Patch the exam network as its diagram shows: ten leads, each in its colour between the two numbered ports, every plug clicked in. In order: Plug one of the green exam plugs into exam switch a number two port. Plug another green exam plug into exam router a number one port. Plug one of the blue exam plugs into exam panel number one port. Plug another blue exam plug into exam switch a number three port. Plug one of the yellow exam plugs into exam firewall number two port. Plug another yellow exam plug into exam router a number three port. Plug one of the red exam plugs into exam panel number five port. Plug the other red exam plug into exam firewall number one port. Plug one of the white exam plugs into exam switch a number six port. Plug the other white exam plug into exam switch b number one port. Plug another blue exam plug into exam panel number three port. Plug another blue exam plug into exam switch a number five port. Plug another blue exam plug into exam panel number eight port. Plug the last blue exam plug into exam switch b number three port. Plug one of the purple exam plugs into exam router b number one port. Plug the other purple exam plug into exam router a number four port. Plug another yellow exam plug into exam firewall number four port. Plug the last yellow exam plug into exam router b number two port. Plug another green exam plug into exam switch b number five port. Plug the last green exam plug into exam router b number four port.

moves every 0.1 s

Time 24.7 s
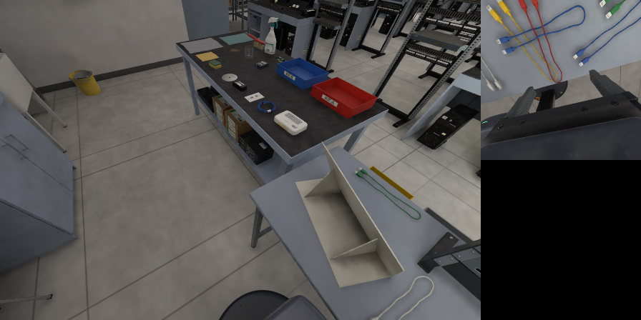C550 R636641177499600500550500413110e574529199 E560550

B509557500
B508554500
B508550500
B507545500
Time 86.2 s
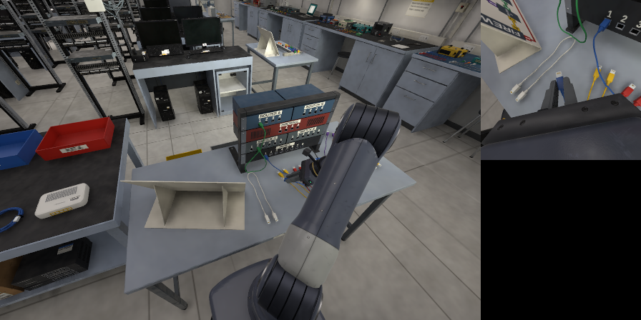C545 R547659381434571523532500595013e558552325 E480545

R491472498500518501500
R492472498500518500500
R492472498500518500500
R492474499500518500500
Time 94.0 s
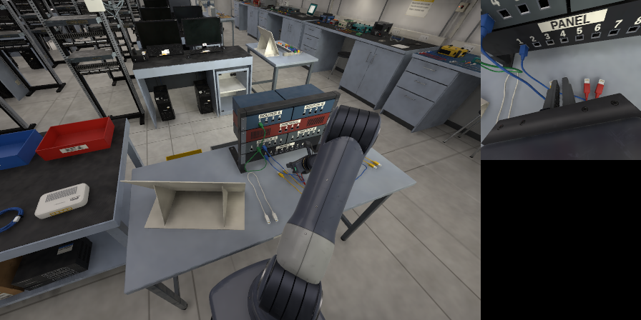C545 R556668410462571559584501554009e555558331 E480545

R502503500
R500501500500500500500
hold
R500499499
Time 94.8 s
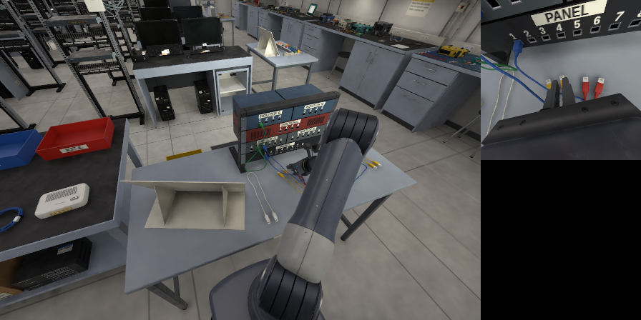C545 R556672410462571560584500554011e557560333 E480545

R499515502
R499510501500499499500
R499505500
R499502499500500500500
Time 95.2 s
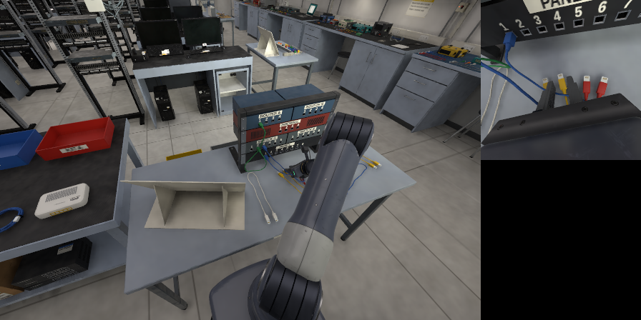C545 R556677411462571559584500555026e557564336 E480545

hold
hold
hold
R500500500
R500502500
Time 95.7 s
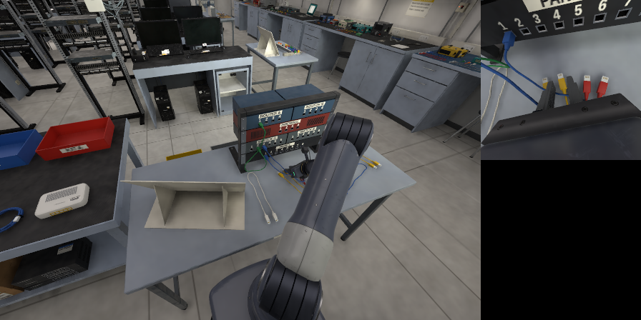C545 R556677411462571559584500554026e558564336 E480545

R499504500
R499505500
R499505500
R499505500
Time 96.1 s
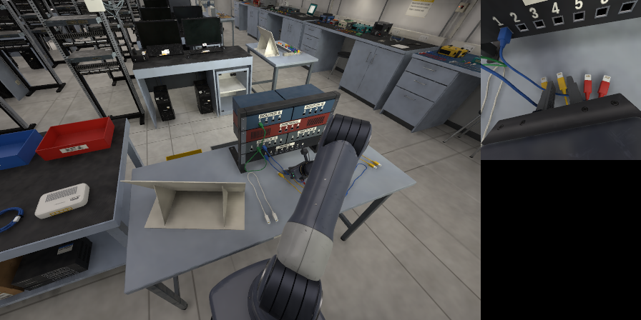C545 R556680411462571559584500554026e558566337 E480545

R499505500
R500505500
R500504500
R500504500
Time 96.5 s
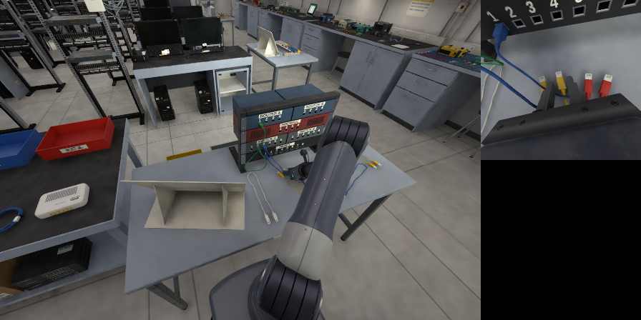C545 R556682412461570560584500554026e558568338 E480545

hold
hold
R499500499500500500474
hold
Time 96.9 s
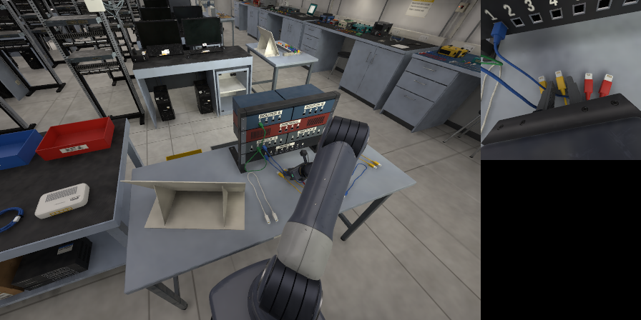C545 R555682412461570559584500554020e558568338 E480545

hold
hold
R500500499
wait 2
R500496499
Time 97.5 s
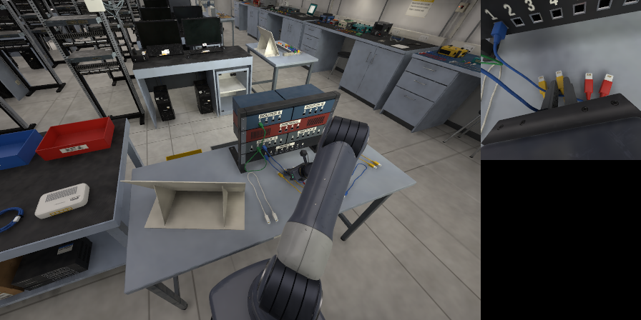C545 R555682412461570560584500554013e558568338 E480545

R500491499
R500483500500501500500
R500475500
R500466499500502500500
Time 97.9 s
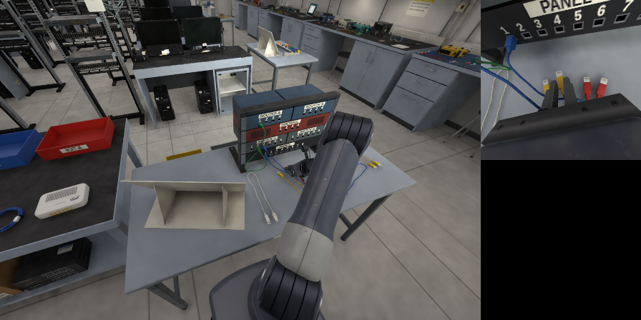C545 R556674412462571560585500553013e557563335 E480545

R501459499500503500500
R501454499500505500500
R501450499500506500500
R501449500500506500500
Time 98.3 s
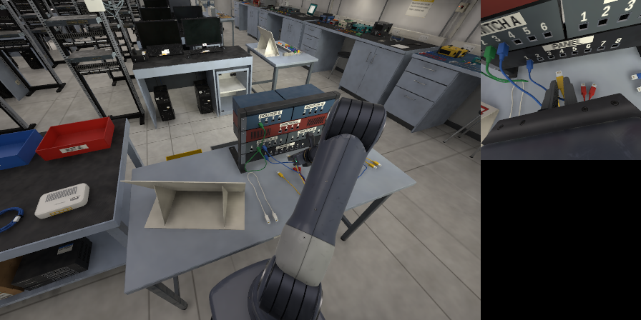C545 R556654411467571563589500546013e551550326 E480545

R502448500500506500500
R502448499500506500500
R502448500500506500500
R501457502500506500500
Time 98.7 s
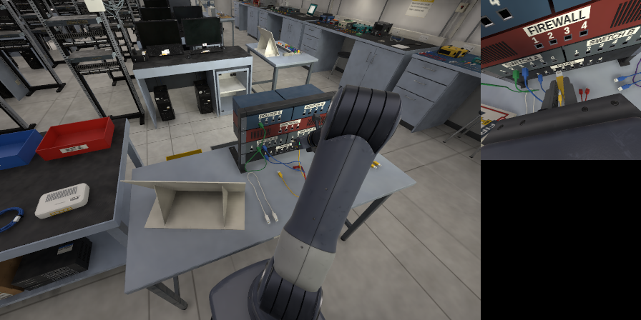C545 R557632412473571565593500538013e544539315 E480545

R498468506500505500500
R496483512
R495495517500501500500
R494505518
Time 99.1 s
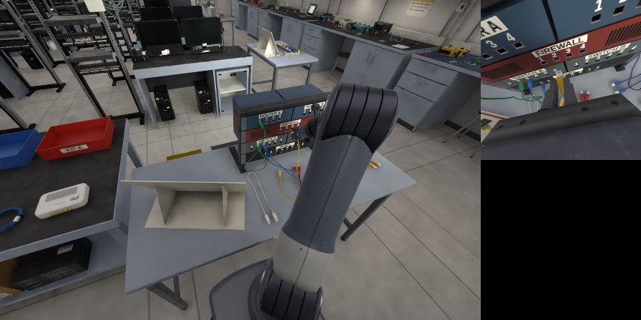C545 R555626418476571566594500534013e541537313 E480545

R493507516
R495506512
R497504507
R499501503
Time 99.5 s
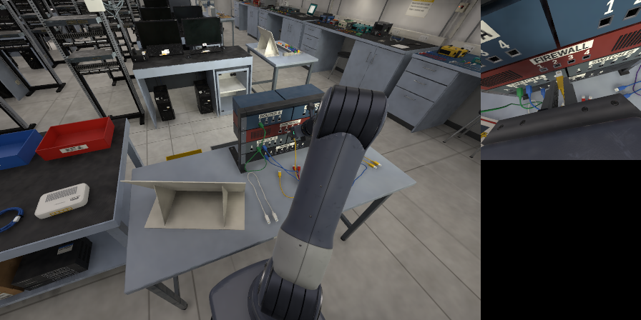C545 R554629422476571566594500534013e541540318 E480545

hold
R500500499
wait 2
R499500501
R498501502
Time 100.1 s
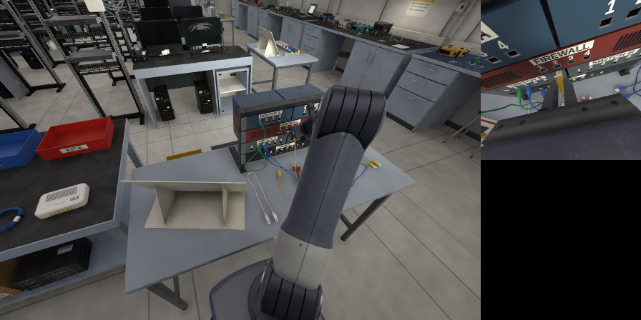C545 R553629423476571566594500534013e541541318 E480545

R498501504
R498500504
R498500504
R498499504
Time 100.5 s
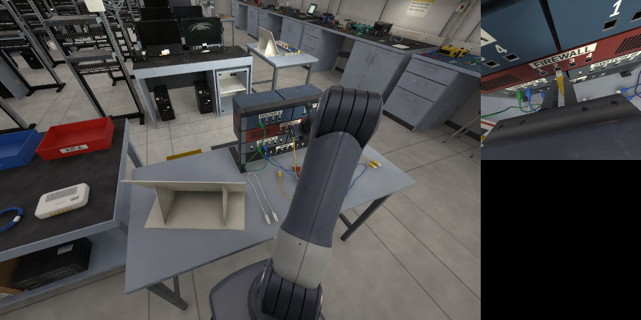C545 R553630425476571566594500534013e541542320 E480545

R498499504
R498499503
R498499503
R498499504
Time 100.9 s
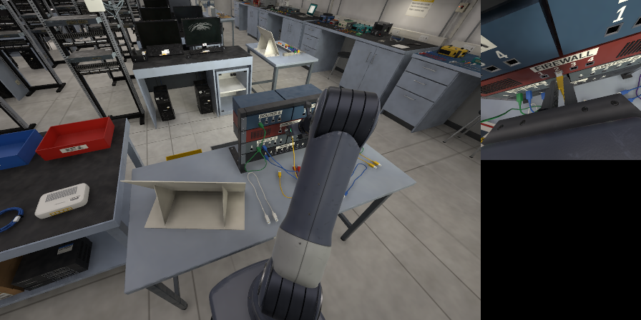C545 R552629427476571566594500534013e541542321 E480545

R498500504
R498500505
R498500506
R497500506
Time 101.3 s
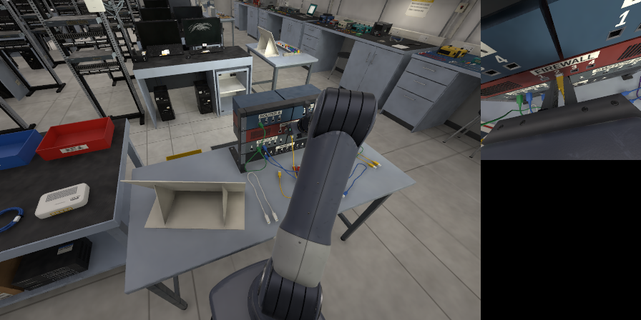C545 R551629428476571566594500535013e541543322 E480545

R497500507
R497500508
R496500509
R497500508
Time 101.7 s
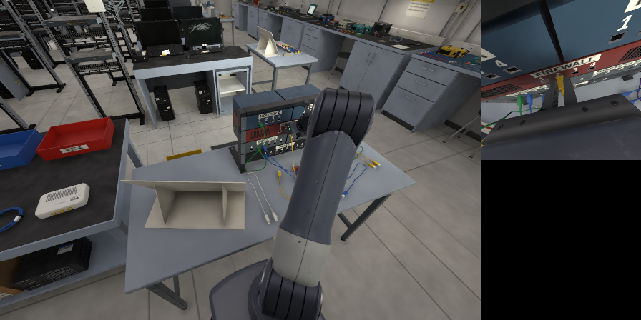C545 R551629430476572565594500534013e541544323 E480545

R496500509
R499500501501500500500
hold
hold
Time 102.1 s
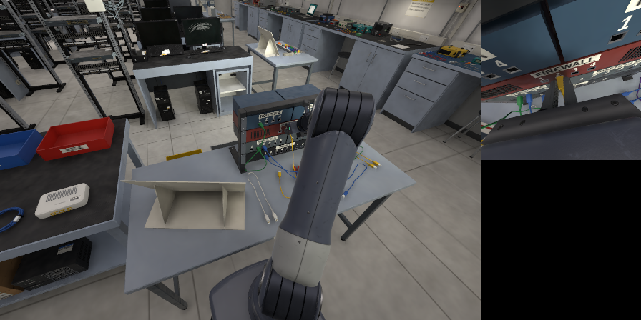C545 R551629429476572565594500534013e541543323 E480545

R499500501
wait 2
R499500500502500500500
R500500498
hold
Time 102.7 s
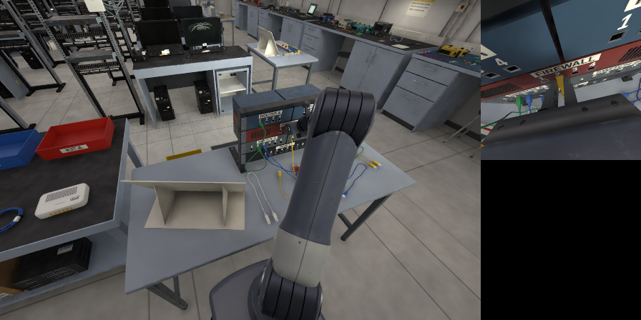C545 R551629429476571567594499534013e541543322 E480545

hold
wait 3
R500500498499500500514
R500500498499500500508
hold
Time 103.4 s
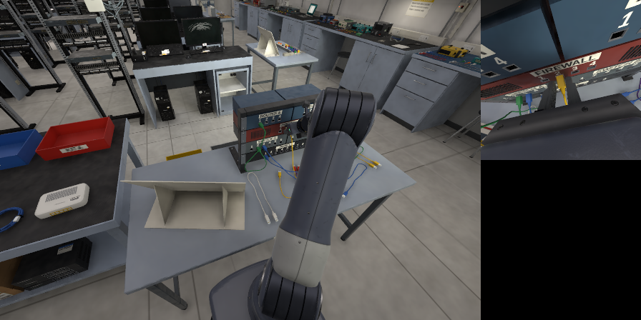C545 R551630429476571566594500534021e541543322 E480545

hold
R500497498
R501496496
R503493492500500500505
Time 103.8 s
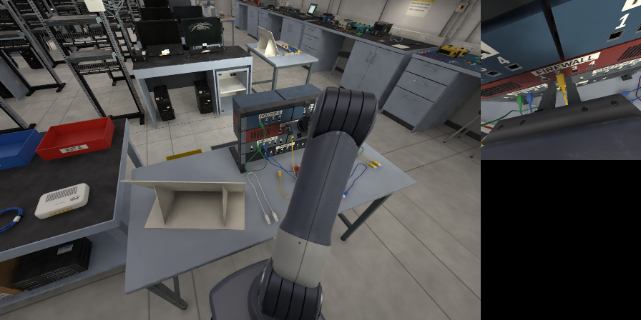C545 R551629428476571566594500534022e541542321 E480545

R504490488
R506488484
R508488481501501500500
R513495479501503501483
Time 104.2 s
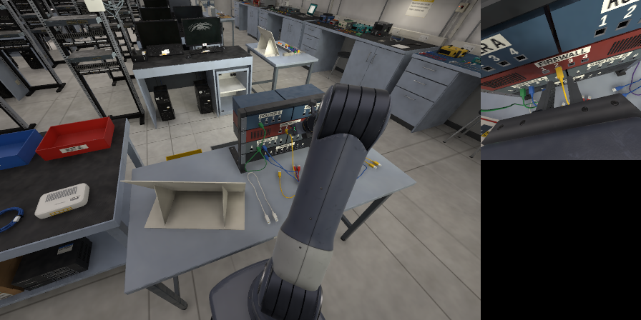C545 R555624421477571567594500533026e541539316 E480545

R519505478501505501500
R524515477501507500500
R528524476502509500500
R531529476502510501500
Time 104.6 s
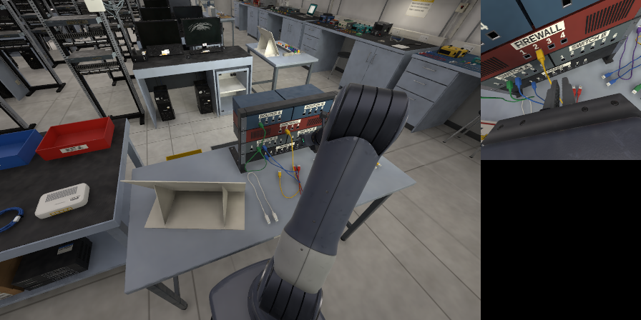C545 R566632411484569571598500522009e544537312 E480545

R532532475502510501500
R529529477502509500500
R526526480501509500500
R521521484501507500500
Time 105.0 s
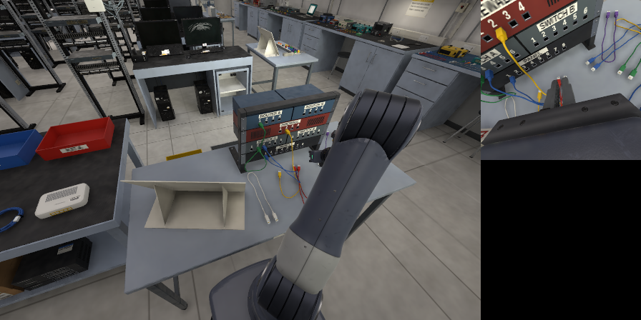C545 R578644402493567574600501508009e551540313 E480545

R514513489501505500500
R507507493
hold
hold
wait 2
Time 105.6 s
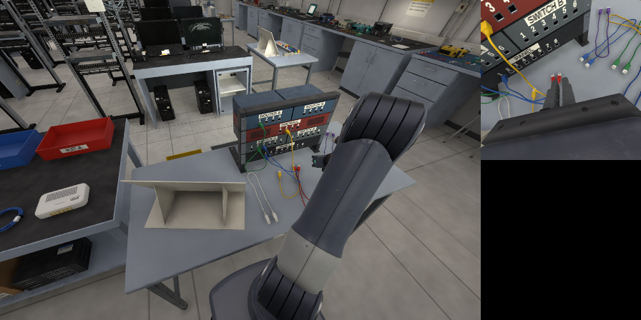C545 R581647399496566575600501505009e553541313 E480545

hold
hold
R499499500
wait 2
R500500500
B500501500
B503508500
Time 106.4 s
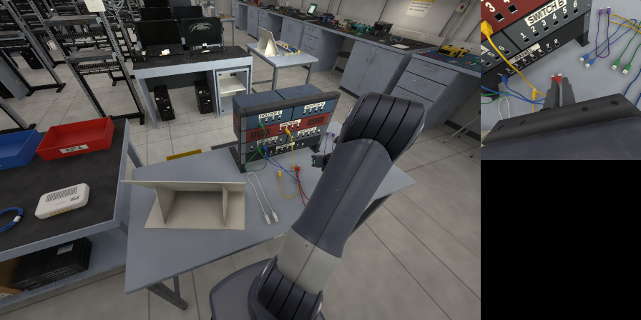C545 R581647400496566575600501505009e553541313 E480545

B507521500
B512535501
B516545501
B519551501
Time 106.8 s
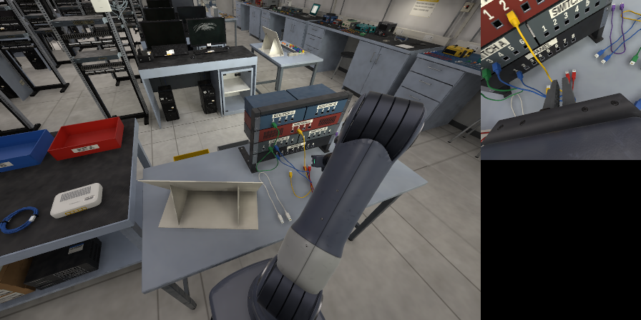C545 R580647400496566575600501505009e556541313 E480545

B519552501
B517548501
B514540501
B510528500
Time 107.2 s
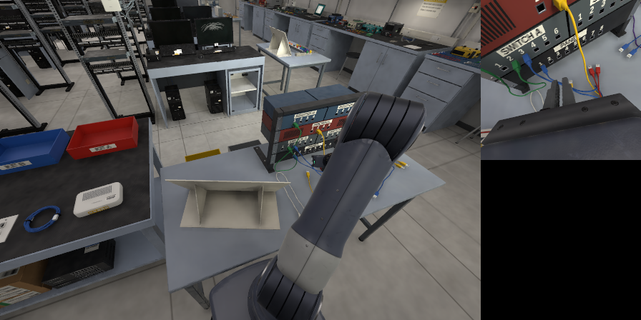C545 R581647400496566575600500505009e555541313 E480545

B505514500
hold
hold
hold
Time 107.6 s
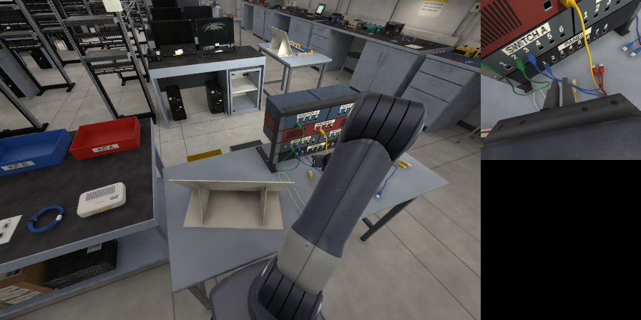C545 R581647400496566575600501505009e553541313 E480545

hold
R503504500500502500500
R508511500499504500500
R512521502498507499500
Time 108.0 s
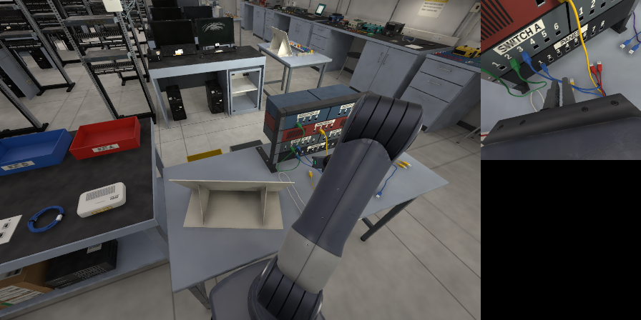C545 R583650400499567574600500501009e554543314 E480545

R514529504498509499500
R513534506497510500500
R510533506497509500500
R504524505498506500500
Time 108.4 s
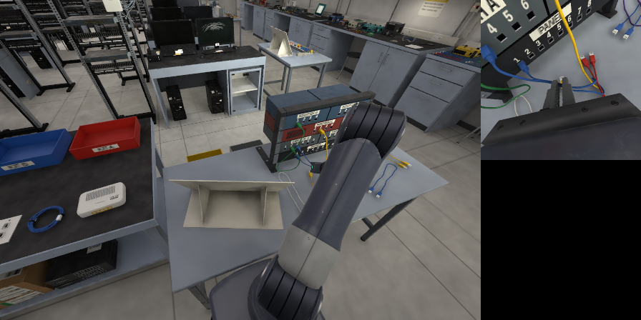C545 R588665402509570571599500488009e558551323 E480545

R500515503498503500500
R499507501
hold
hold
hold
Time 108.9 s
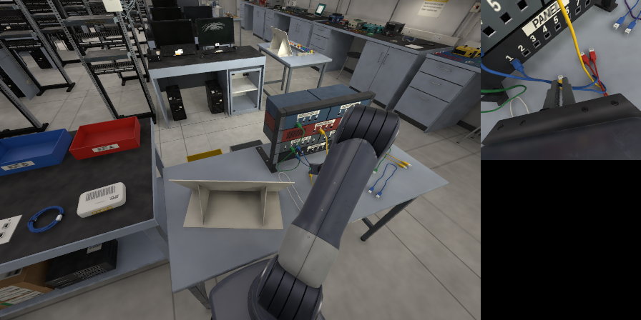C545 R588667403510571570599500486009e559553325 E480545

R500502501
R499506502
R498512504
R498516505500501500517
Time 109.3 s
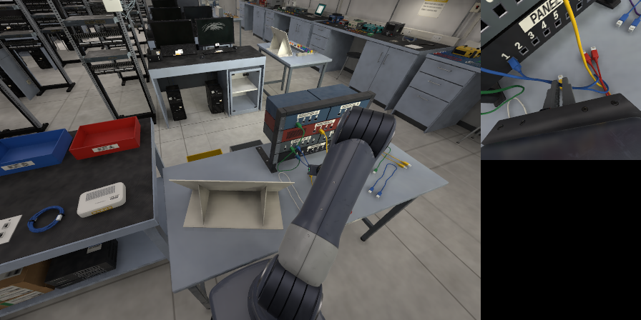C545 R587671405510571570599500486010e559555327 E480545

R499516505
R499514505
R498509504
R498505501
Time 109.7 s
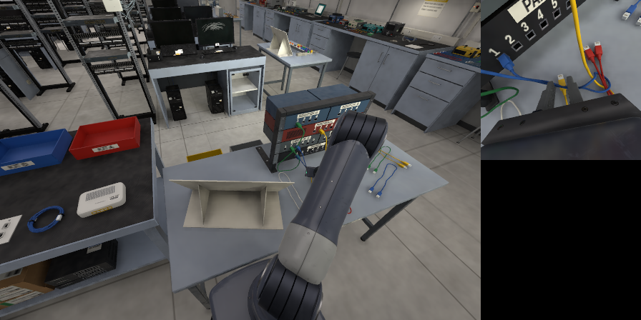C545 R587676407510571570599500486026e560560331 E480545

R500502500
hold
hold
hold
R499501499
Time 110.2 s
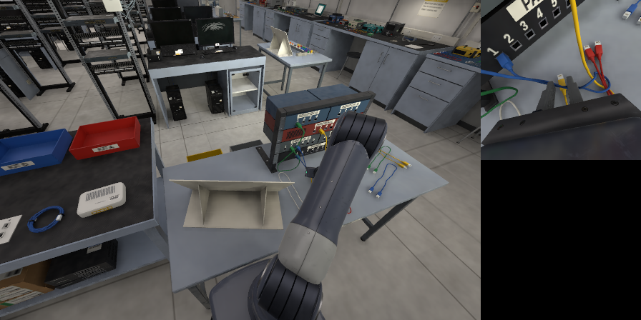C545 R587677407510571570599500486026e560561331 E480545

R499502500
R500503500
R500505500499500500500
R500506500
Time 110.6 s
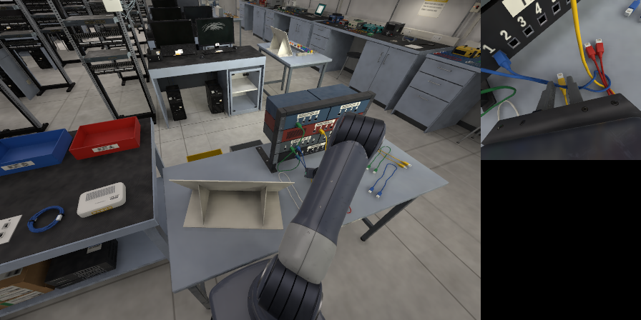C545 R587679407510571569599500486026e561562332 E480545

R500505500
R500505500
R500506500
R500508500
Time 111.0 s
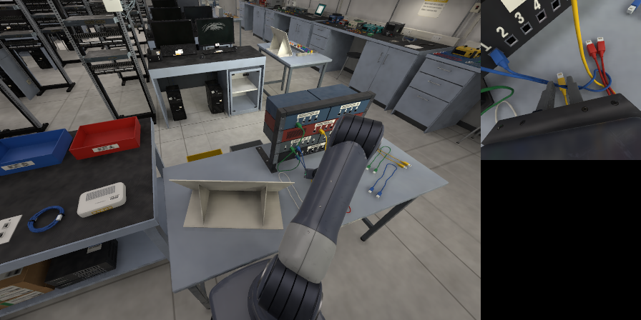C545 R587680408510571570599500486025e561563333 E480545

R500508500
R500499499500500500500
R500499499499500500500
hold
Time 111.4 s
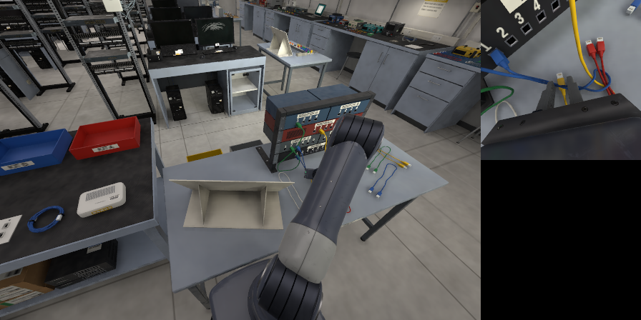C545 R587680407510571570599500486026e561563333 E480545

hold
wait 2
R500499498499500500490
R500497497
R500492497500500500503
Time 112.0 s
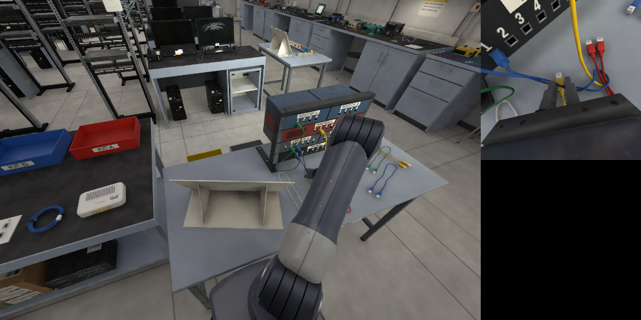C545 R587680407510572569599500486016e561563332 E480545

R500488497
R500483496
R500480495
R499480495
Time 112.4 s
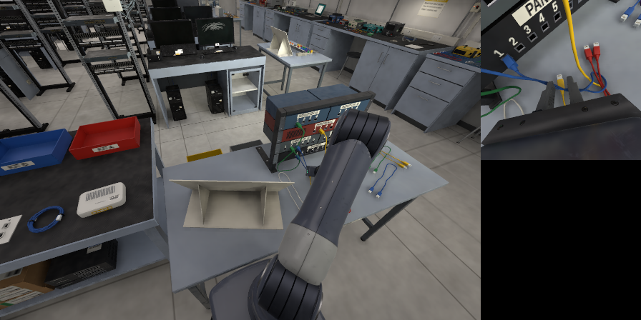C545 R587673405510571569599500486026e559557329 E480545

R499483496
R499488497
R499492498
hold
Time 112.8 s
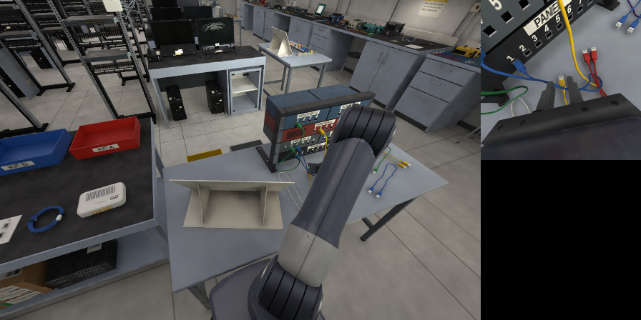C545 R587668404510571569599500486026e558554326 E480545

R500498499
hold
hold
R498501497
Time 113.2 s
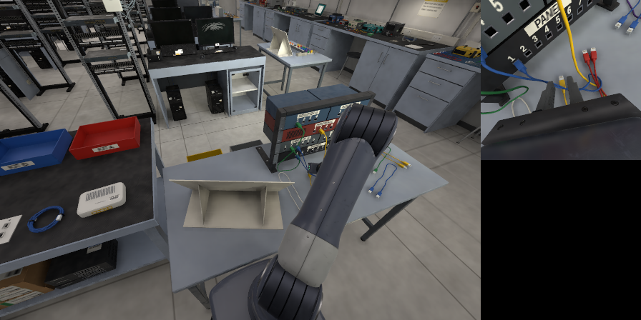C545 R587667404510571569599500486026e558553326 E480545

R497503493500501500500
R495506489501503500500
R493509486501503500500
R494513488500503500500
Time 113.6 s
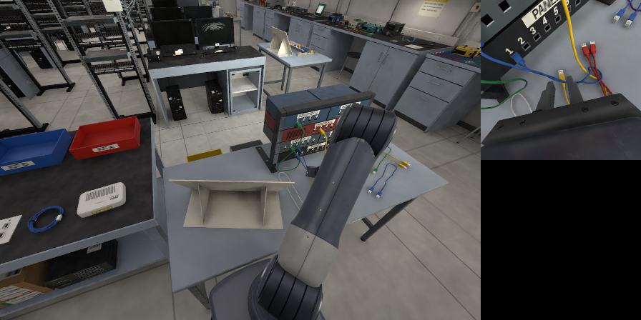C545 R585670400512571570599500483026e557553326 E480545

R497517492
R498521495
R500520498
R500515500
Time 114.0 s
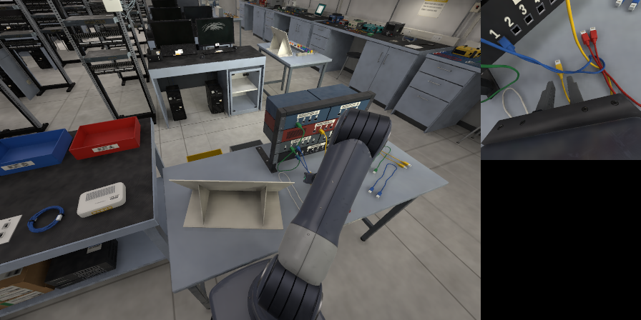C545 R584678398513571569598500481026e560558330 E480545

R499509500
R499504499
hold
hold
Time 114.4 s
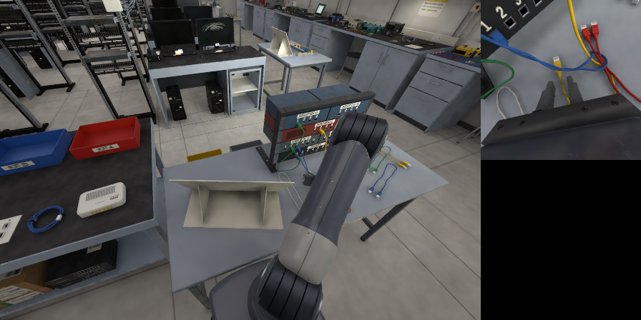C545 R584681398513571569598500481026e561560331 E480545

hold
R500500501
R501501503
R501502504501501499500
R500502504
